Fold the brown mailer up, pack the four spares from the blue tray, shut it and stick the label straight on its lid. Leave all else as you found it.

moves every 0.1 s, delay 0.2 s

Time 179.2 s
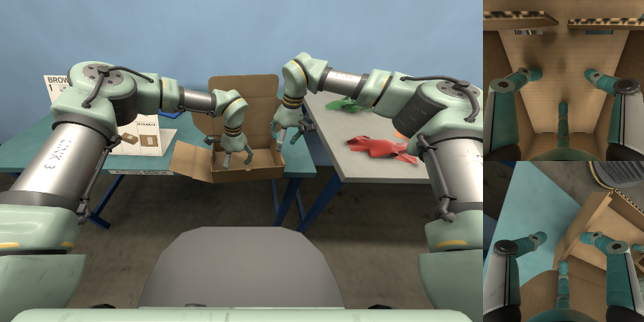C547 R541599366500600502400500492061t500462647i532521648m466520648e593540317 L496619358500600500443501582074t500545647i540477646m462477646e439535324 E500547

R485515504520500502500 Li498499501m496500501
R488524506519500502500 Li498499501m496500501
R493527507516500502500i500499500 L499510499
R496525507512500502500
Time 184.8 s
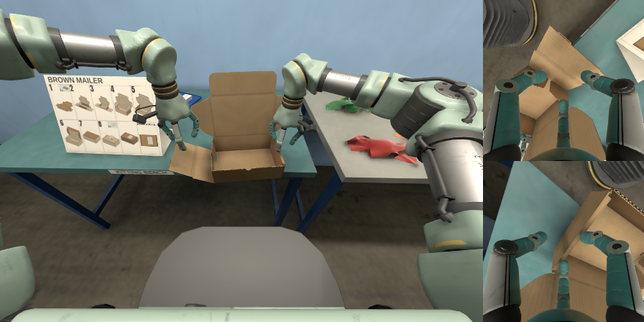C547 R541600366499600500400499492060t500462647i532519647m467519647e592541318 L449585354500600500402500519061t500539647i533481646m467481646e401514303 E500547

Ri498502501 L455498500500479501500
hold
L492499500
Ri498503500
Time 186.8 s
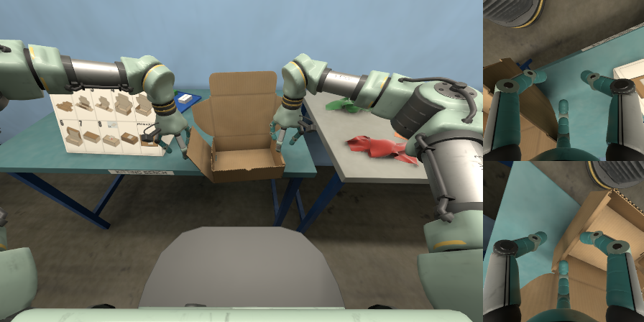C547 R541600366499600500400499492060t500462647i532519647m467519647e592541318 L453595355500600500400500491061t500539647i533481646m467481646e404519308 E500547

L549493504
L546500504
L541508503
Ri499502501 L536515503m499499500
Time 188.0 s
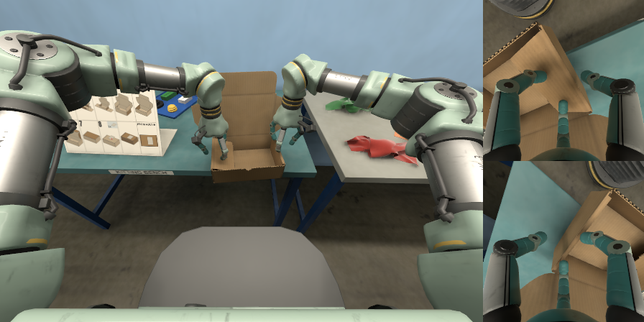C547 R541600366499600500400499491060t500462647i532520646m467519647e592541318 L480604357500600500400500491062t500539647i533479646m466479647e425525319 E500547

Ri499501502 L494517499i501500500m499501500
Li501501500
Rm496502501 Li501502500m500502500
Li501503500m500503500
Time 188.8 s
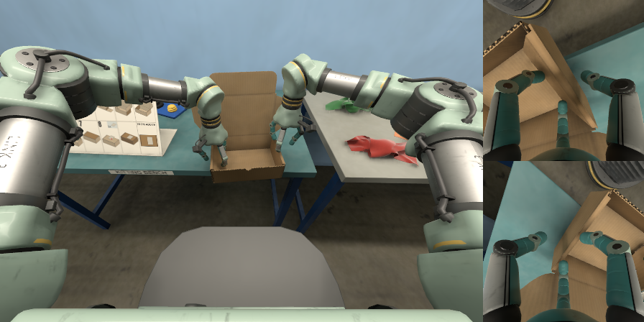C547 R540600366499600500400499492060t500462647i532519647m467519646e592541318 L479610357500600500400500491064t500539647i534478647m466478647e424529320 E500547

L499501500t500495500i496505499m504504499
L499503500i496504500
L499505500t500495500i496503500m505503500
L497505500t500495500i496503500m504503500
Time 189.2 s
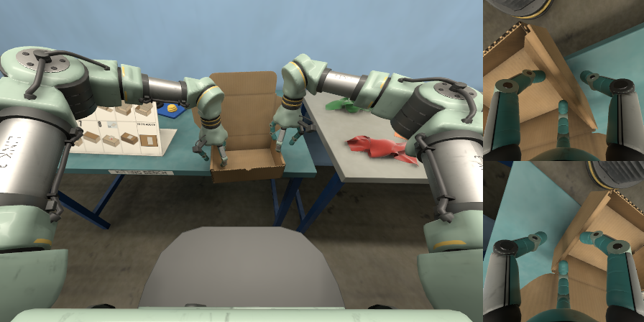C547 R540600366499600500400499492060t500462647i532519646m467519646e592541318 L479611357500600500400500491059t500536647i533480647m467480647e424529320 E500547

L496505500t500495500i495503500m504503500
L495504500t500495500i495503500m504504500
Ri500501502m497503502 L495504500t500495500i495504500m504504500
L495504499t500495500i495504499m504504499
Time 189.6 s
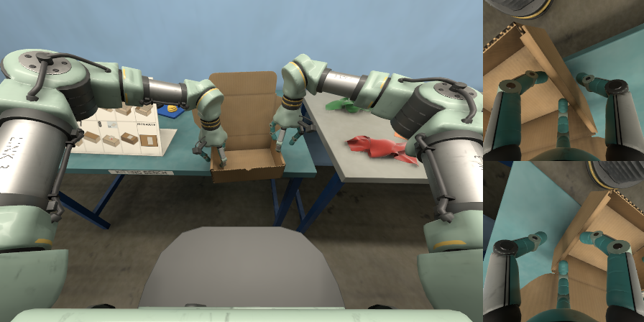C547 R540600366499600500400499492060t500462647i532519646m467519646e592541318 L478612357500600500400500491050t500530646i530482647m470482647e423530320 E500547

L496504499t500495500i495504499m505504499
Lt500495500i495504499
Lt500495500m504504500
Lt500495500i496505500m504504500
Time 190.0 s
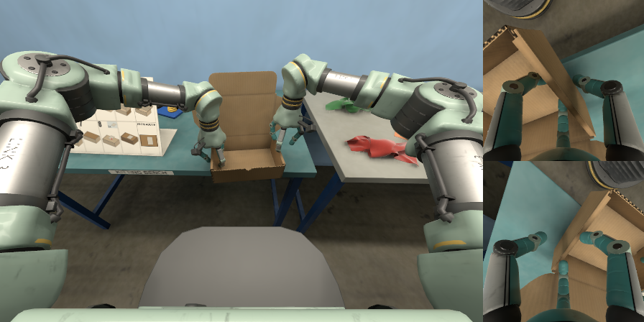C547 R540600366499600500400499492060t500462647i532519646m467519646e592541318 L478613357500600500400500491042t500524646i526483647m473483647e422531320 E500547

Ri501501502 Lt500495500i496505500m504504500
Rm497502502 Lt500495500i495505499m505505499
Lt500501500i494506499m505505499
Lt500501500m506506499
L498502500
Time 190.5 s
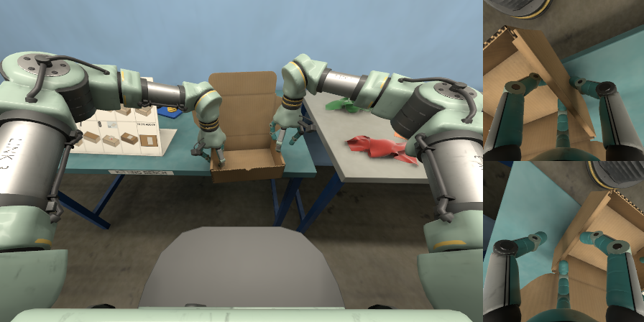C547 R540600366499600500400499492060t500462647i532519647m468519647e592541318 L477613357500600500400500491038t500519647i525482648m475483648e422531320 E500547

Li494507499m506506499
Li494507499m506506499
Lm506507499
Li493508498m506507498
Li493508498m507507498
Li493508498
Li492508498m507507498
Lm507508498
hold
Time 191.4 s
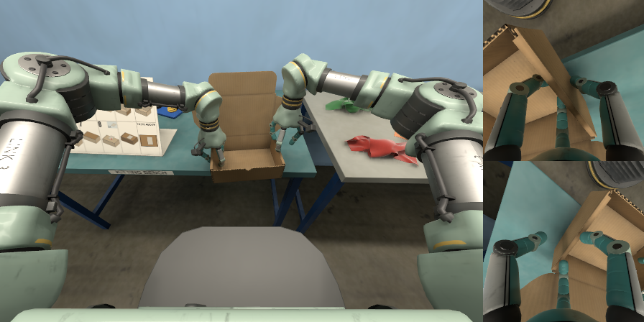C547 R540600366499600500400499491060t500462647i532519647m468519647e592541318 L478613357501600500400501491032t500521647i520484649m480484649e422531320 E500547

Ri501500501m496502501 Li492509497m507508498
hold
Li492509498m507509498
Lm507509498
Li492510498m508509498
Li491510497m509509497
Li491511497m509510497
Ri502500502 Li490511497m509510497
Lm509510497
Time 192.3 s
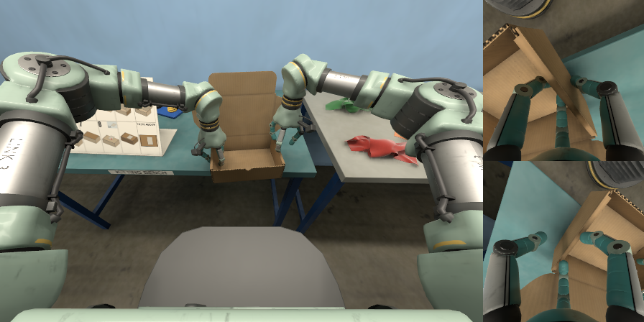C547 R540600366499600500400499492060t500462647i532519646m467519646e592541318 L478613357501600500400501491029t500521647i517485650m483485649e422531320 E500547

Rm496501502 Li490512496m509510497
Li489512496m510511497
hold
Li489512496m510512496
Lt500497499i492511496m507510496
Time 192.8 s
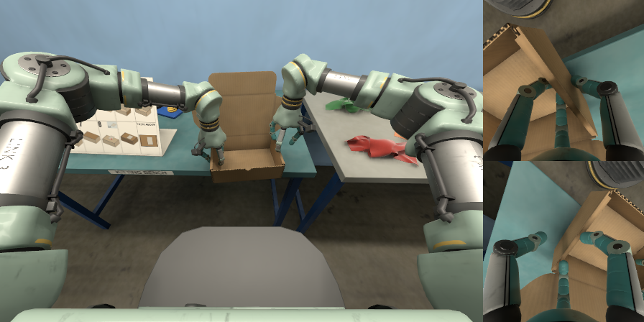C547 R540600366499600500400499491060t500462647i532519646m467519646e592541318 L478613357501600500400501491025t500522648i513486651m486486651e422531320 E500547

Lt500486494i479519486m520518487
Lt500474487i467526472m533525473
Lt500466479i459531457m541530459
Lt500468480i466528462m534528463
Ri502500502 Li467523465m533522466
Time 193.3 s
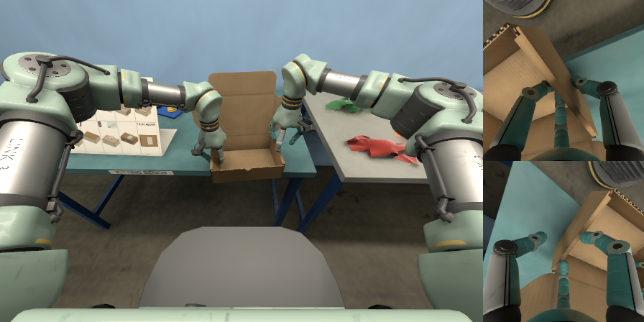C547 R540600366499600500400499491060t500462647i533519646m468519647e592541318 L478613357501600500400501491012t500519647i505490647m494490647e422531320 E500547

Lt500474483i467521467m533520468
Ri502501502
hold
Ri502501502m496503502
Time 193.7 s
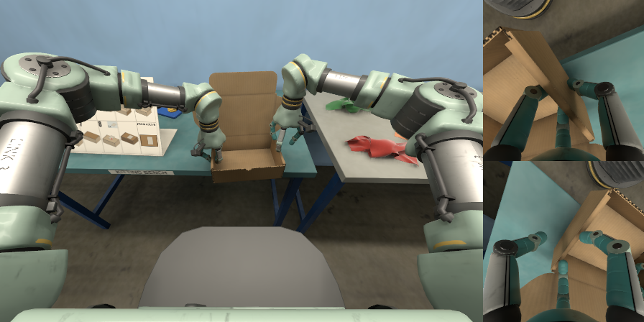C547 R540600366499600500400499492059t500462647i533518646m468518647e592541318 L477614357500600500400500491002t500514645i504496645m495496645e422531320 E500547

Ri502502502 Li467521466
Rm495503502 L499500500
L499504500
Rm495503502 L499507500
L499509500
Rm495503502 L499510500
hold
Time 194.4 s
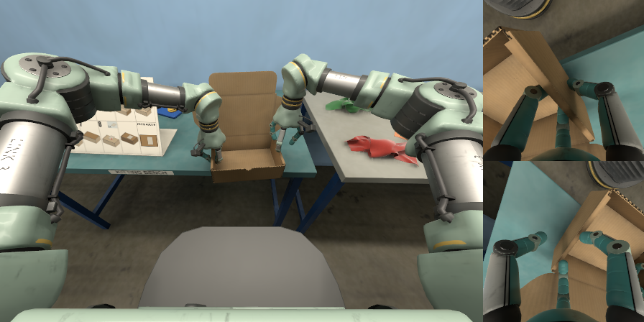C547 R540600366499600500400499491059t500462647i532518647m467518647e592541318 L477614357500600500400500491002t500514645i504496645m495496645e422531320 E500547

hold
Rm496503501
hold
Ri504502502
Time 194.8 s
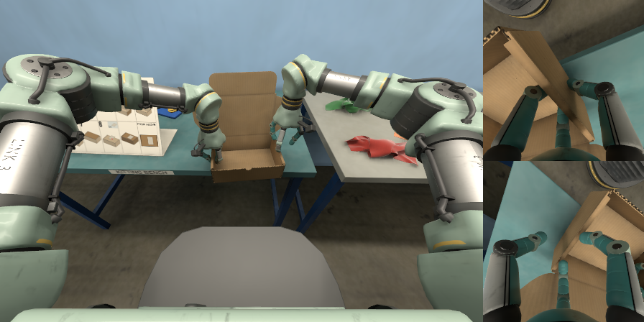C547 R541600366499600501400499492059t500462647i532519647m467519647e592541319 L477614358500600501400500491002t500514645i504495645m495495645e422532321 E500547

hold
L500500501500500500500
hold
Rm497503502
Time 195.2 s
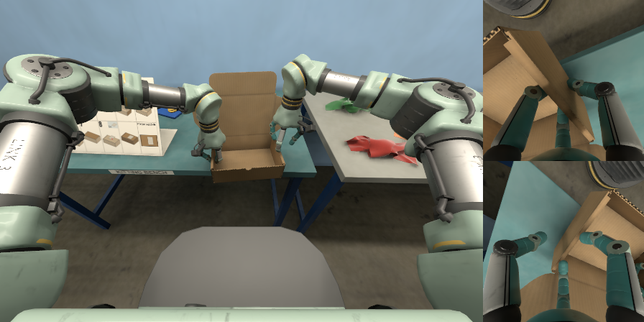C547 R541600366499600500400499492060t500462647i532519647m467519647e592541319 L477614358500600500400500491002t500514645i504495645m495495645e422532321 E500547

hold
Rm496504502 L500499500
hold
hold
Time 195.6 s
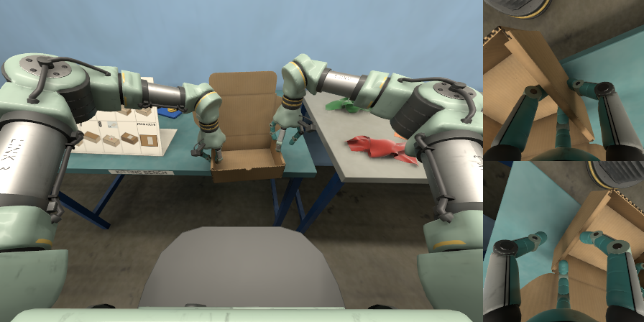C547 R541600366499600500400499492059t500462647i533519647m468519647e592541318 L477614357500600500400500491002t500514645i504495645m495495645e422531320 E500547

L500500500
L500499500
hold
Ri503502501
hold
Lt500478486i471519472m529518473
Lt500490495i486509491m514509491
Ri503502502m495503501 Lt500501500i501500500m499500500
Lt500502500i501499500m499499500
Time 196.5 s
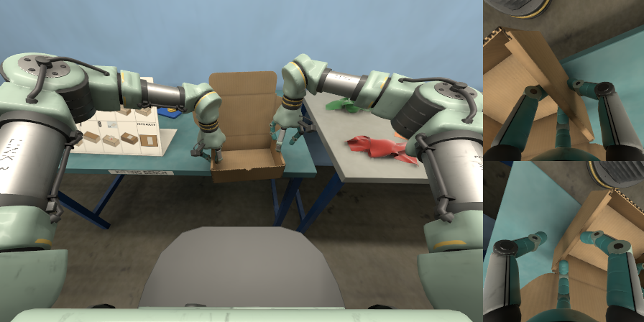C547 R541600366499600501400499492060t500462647i533519646m468519646e592541318 L477614357500600501400500491003t500515645i504495646m495495645e422531320 E500547

Rm494503501 Lt500502500i502499500m498499500
Ri503502502 Lt500503499i503499499m497499499
Lt500509501i512495500m489495500
Rm495503502 L500500499i514494500m487495500
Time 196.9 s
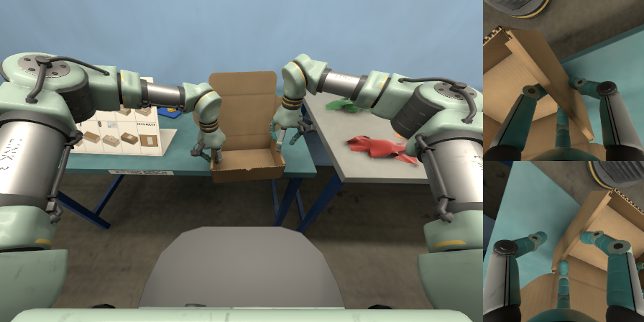C547 R541600366499600500400499492060t500462647i533519646m468519646e592541318 L477614357500600501400500491010t500518645i507493646m492493646e422531320 E500547

Lt500504501i514495500m487495500
Lt500499501i506498501m495498501
Ri503502503 Lt500497501i501500501
L501500500
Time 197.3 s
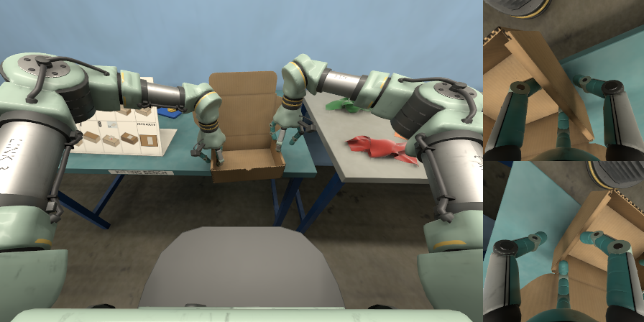C547 R541600366499600500400499492060t500462647i533519646m468519646e592541318 L477614357500600501400500491033t500525646i521488646m479488646e422531320 E500547

L501501501t500499500
L501497500
Rm495503502 L501492499499500500500
L500491499
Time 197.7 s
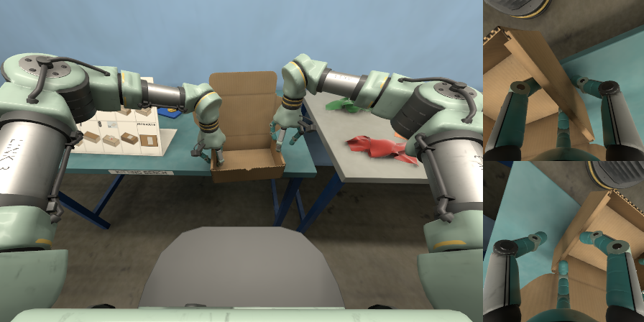C547 R541600366499600500400499492060t500462647i532519647m467519646e592541318 L477614357500600500400500491030t500523647i520489647m480488647e422531320 E500547

hold
hold
hold
hold
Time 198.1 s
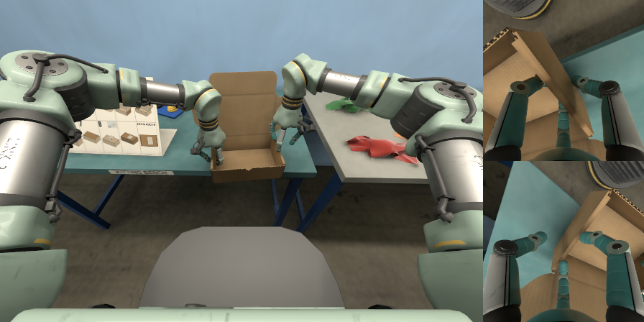C547 R541600366499600500400499492059t500462647i532519647m467519646e592541318 L477612357500600500400500491030t500523647i520489647m480488647e422530320 E500547

L501488500t500507500i506497500m495497500
L500477500t500515500i513493500m488493500
Ri504503502m495504503 L500465502m488493500
L498461504
L494464507
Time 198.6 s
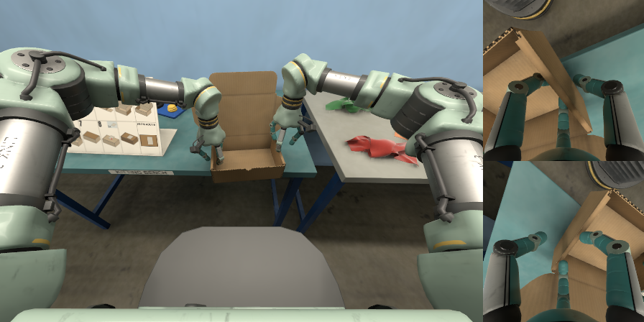C547 R541600366499600500400499492059t500462647i532519647m467519646e592541318 L477608357500600500400500491047t500532647i527485647m473485647e422527319 E500547

L488471510
Rm494504502 L486483508
L487493505
Ri504503501m494504501 L492503501
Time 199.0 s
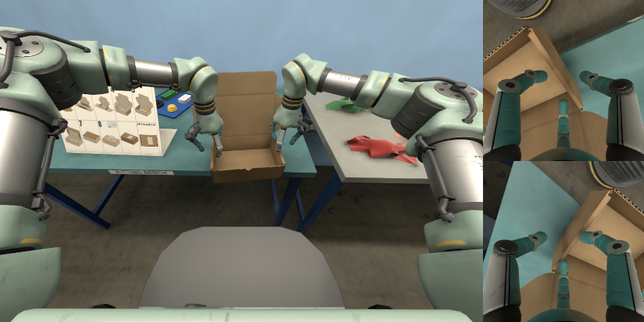C547 R541600366499600501400499492059t500462647i533519647m468519647e592541318 L475598359500600500400500491059t500537647i533482647m467481647e421522317 E500547

L496509500
L499512500
L500512500
L500512500
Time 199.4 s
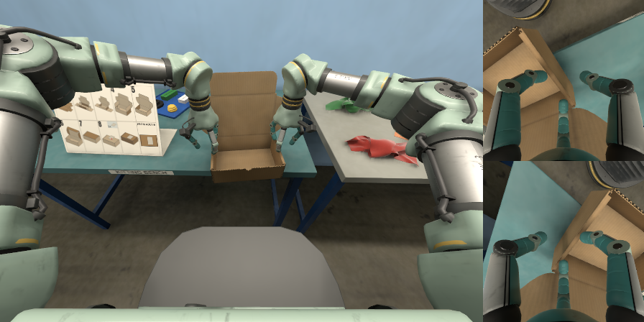C547 R541600366499600500400499492060t500462647i533519646m468519647e593541318 L472599360500600500400500491059t500537647i533482647m467481647e420523317 E500547

Ri503502502 L500514499
Rm494503502 L499516499i499499500
L499517500i499498501
hold
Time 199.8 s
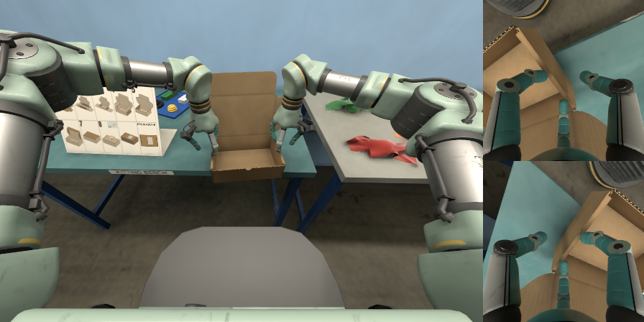C547 R541600366499600501400499492060t500462647i532519646m467519646e592541318 L473600361501600500400501491059t500537647i533483646m467482646e419524317 E500547

L498516500i499497502
Lm500497502
Li499496502
Ri505502503
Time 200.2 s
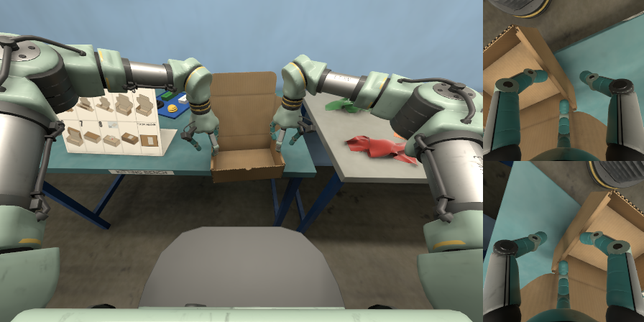C547 R541600367499600501400499492060t500462647i532519646m467519647e592541319 L473600361502600500400502491059t500537647i534483645m467483645e419525318 E500547

Li498495503
R501511499m496503502 L498516499m500496503
R501511498 L498516497 B502500500
R501511494i506502502 L499516494i498495503 B504499501
R502511491 L499516491499501502500i497495503 B507499502
R503511488500501499500i506502502m496503501 L500516488i497494503 B510498503
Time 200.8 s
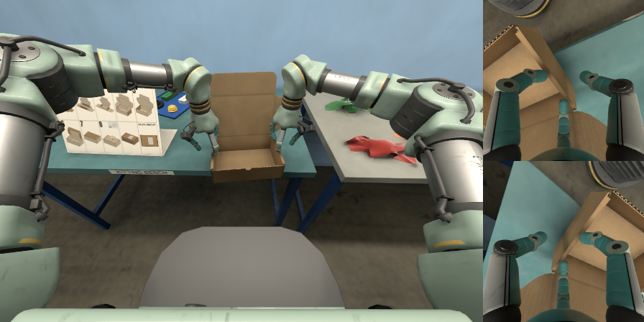C547 R541600366499600500400499492060t500462647i532519647m467519647e592541319 L473600361502600501400502491059t500537647i534482646m468482646e419525318 E500547

R503512484i506502502 L500517486m499496503 B513498504
R503511482 L501517484499501503500 B514498504
R503511481500501498500 L501517483i495494502 B514498504
R503511481500501498500 L500517483500501503500m496496502 B514498504
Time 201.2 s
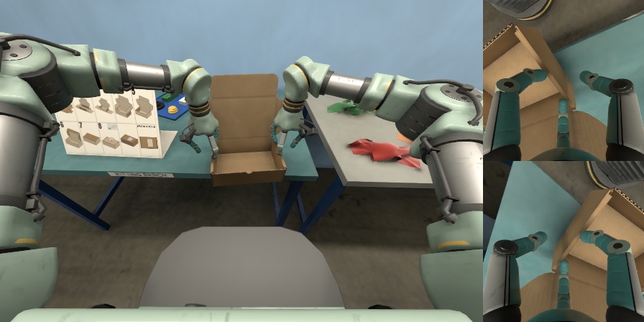C547 R541600362499600500400499492060t500462647i535518647m468519647e596542318 L473600357502600500400502492059t500537647i535482647m470482647e417524317 E500547

R503511481i503502502 L500517483 B513498504
R503511483500501499500i502503502m494503501 L500517485500501502500i493494502m495496502 B512498503
R503511486 L500517488 B509498502
R503511489i501503502m493503502 L500517491i492494501m494496502 B506499502
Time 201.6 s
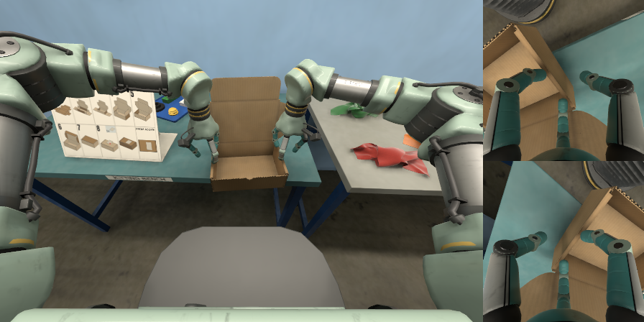C547 R542600356499600500400499494060t500462647i535519647m469519646e599542316 L474600351502600500400502493059t500537647i535482647m470481647e415523316 E500547

L499517494i492493501 B503500501
Lm494495502
Rm495502501 Li493493501
Ri503502502
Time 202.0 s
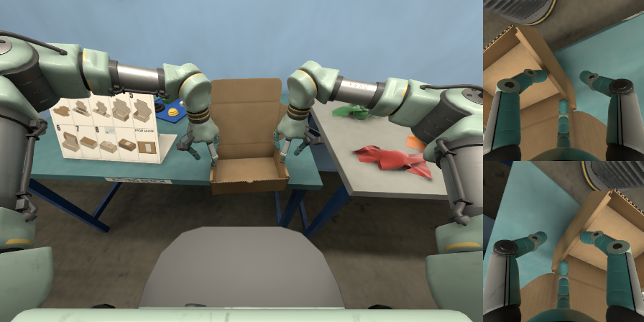C547 R542600353499600500400499494061t500462647i532519647m466520647e601542315 L474600349502600500400502494059t500537647i533481646m467481647e414523315 E500547

Ri504502502m497501501
R501511500 Lm497496502
Ri505502502m498501501
Rm499501501 Li495494502
Lm498496502
Ri506502502
Rm500501501 Li496494502
hold
Rm501501501
Lm498496502
R500500501500500500500t500502500i503501502m501500501 L500499501500500500500t500498500i496496502m500497502
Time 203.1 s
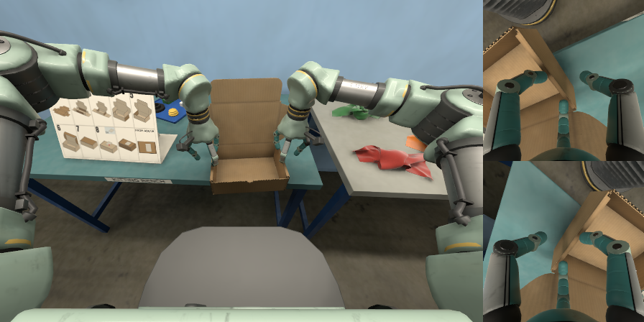C547 R542600353499600501400499494060t500462647i532519646m466519647e601542315 L474600349502600501400502494060t500537647i532481646m466481647e414523315 E500547

R500486501500496500500t500506500i497498501m505498500 L500486501500504500500t500495500i495501501m504501501
R501466501500489500500i496498500 L500466501500510500500i495503500m505502500
R501453499500481500500t500506499i494497499m505497499 L501454499500519501500t500495500i496505499m506504499
R500450496500473500500t500502499i497498499m502499499 L500450495500527501500t500496499i494506498m507505498
R500459495499468499500t500509497i489493496m511493496 L499458494500532500500t500499500i499502500m501502500
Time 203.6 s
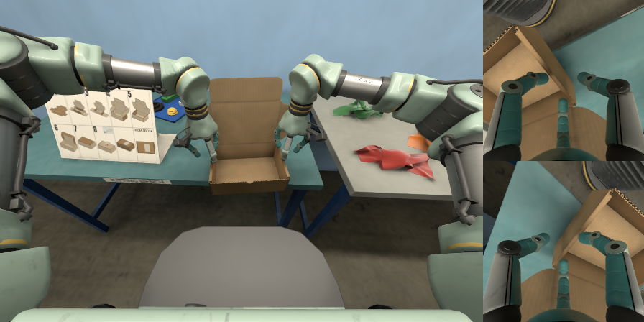C547 R542593351498600500401498485051t500468647i529517647m470517647e601537311 L474593347503600500400503502050t500532647i527483647m471482647e413518311 E500547

R500468498499465499500t500501500i498499500m503498500 L499467497500535500500t500495499i494504498m506504498
R501474500499464500500t500506498i491495497m509495497 L499474500499536500500t500500501i501499500m500500501
R501477501499464500500t500496502i503502502m497502502 L499477501499536500500
R501478500499464500500 L499478500499536500500m498499501
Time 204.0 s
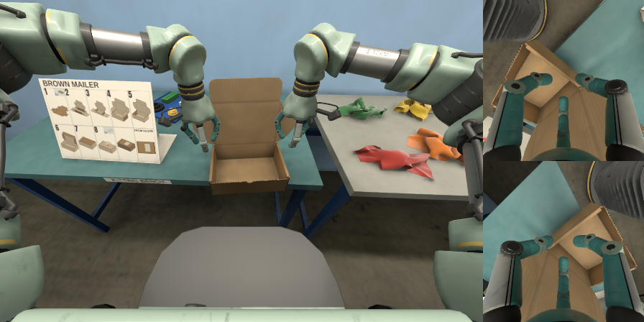C547 R542582352499600499412499452038t500473645i523513645m476513645e599528311 L474582347502600499407502537040t500528646i523486646m476486646e414512309 E500547

R500477498499464501500t500496502i505503502 L499478498499536500500
R500478498499464501500m498501501 L498478497499536500500
R501478498498464501500 L498479498499536499500
R501478500498464501500 L498479499499536499500
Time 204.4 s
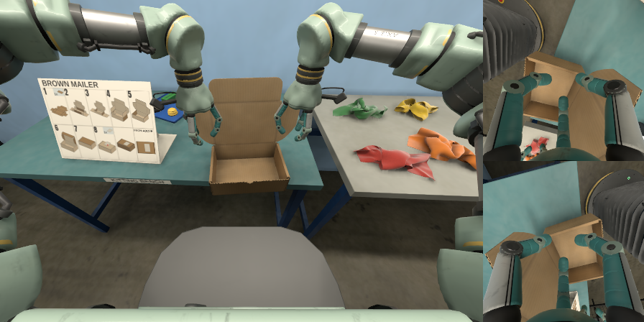C547 R543575351499600497437497422044t500470647i526515647m474515647e598522309 L473575347501600497428503570044t500530647i525485646m474485647e416509307 E500547

R502478501498464501500 L498478501499536499500
R502477504499464501500 L497477503499536499500
R503475507499464501500 L495475507499536499500
R507473519499467501500 L490472517499532499500
